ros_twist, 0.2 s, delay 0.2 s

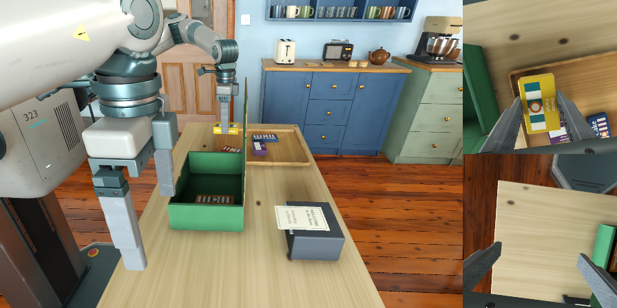R 491 -310 236, 0 0 -100, 0 100 0, 128. L 551 278 125, 0 1 -100, 3 100 1, 54. Base. Camera 615 -570 497, -4 87 -50, 100 5 1

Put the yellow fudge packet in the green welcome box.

right_twist: {linear: {x: 0.000, y: 0.000, z: 0.000}, angular: {x: 0.00, y: 0.00, z: 0.00}}
right_gripper: {position: 0.128}
left_twist: {linear: {x: -0.016, y: -0.230, z: -0.007}, angular: {x: 0.02, y: 0.00, z: 0.02}}
left_gripper: {position: 0.052}
cmd_vel: {linear: {x: 0.000, y: 0.000}, angular: {z: 0.00}}
